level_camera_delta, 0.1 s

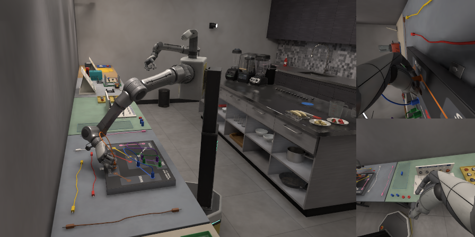R -224 354 2394, 32 73 -61, -94 31 -12, 14, tips 16 29 122, 18 72 124, 7 47 81, -11 44 71. L -304 709 1280, 78 63 8, -7 -4 100, 2, tips 18 -37 121, 19 -62 122, 7 -49 68, -11 -47 60. Base. Camera 759, 1 32 95, 100 -4 0

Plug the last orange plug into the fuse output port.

R500500499500500500501t500500500i500501500m500500500r500500501 L501496499500500499499t500499500i500500500m500500500r500500500 B500500500
